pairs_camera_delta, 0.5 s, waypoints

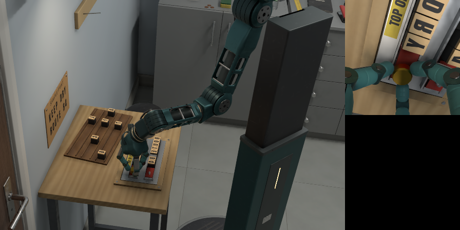R -137 193 1780, -6 81 59, 95 23 -22, 25, tips 0 -22 152, 18 10 152, -18 10 152. Base. Camera 1239, 7 -81 -58

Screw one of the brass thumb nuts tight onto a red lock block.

position x=+0 y=+1 z=+1 rotation rx=-0.5 ry=+4.1 rz=+3.3 grip=-18 thumb thumb_x=+0 thumb_y=+4 thumb_z=-2 index index_x=-7 index_y=-5 index_z=-3 middle middle_x=+9 middle_y=-5 middle_z=-4
